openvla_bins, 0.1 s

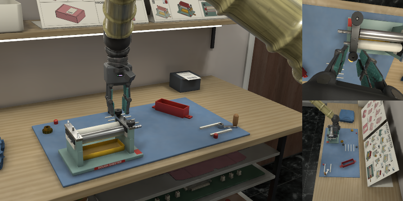R -107 22 1085, -2 93 36, -95 10 -31, 35. Base. Camera 562, 3 -93 -37

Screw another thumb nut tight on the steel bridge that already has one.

128 129 128 129 88 112 80 128 128 128
